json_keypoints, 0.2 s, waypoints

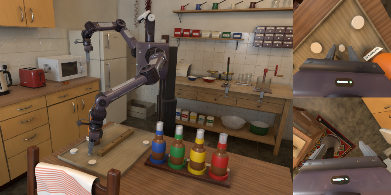R 488 -337 424, 0 0 -100, 0 -100 0, 110. L 559 472 40, 26 -2 -97, -6 -100 0, 40. Base. Camera 613 1502 646, -33 -90 -29, -94 33 3
{"right": {"points": [488.1, -337.3, 543.8, 487.8, -272.3, 423.8, 487.8, -402.3, 423.8]}, "left": {"points": [527.3, 473.8, 155.5, 556.7, 441.6, 39.8, 560.5, 501.5, 39.7]}, "base": [0.0, 0.0, 0.000]}

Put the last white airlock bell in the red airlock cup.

{"right": {"points": [488.2, -337.2, 543.8, 487.9, -272.2, 423.8, 487.9, -402.2, 423.9]}, "left": {"points": [527.2, 473.9, 155.9, 557.3, 452.7, 40.1, 559.6, 490.7, 40.0]}, "base": [0.0, -0.1, 0.000]}
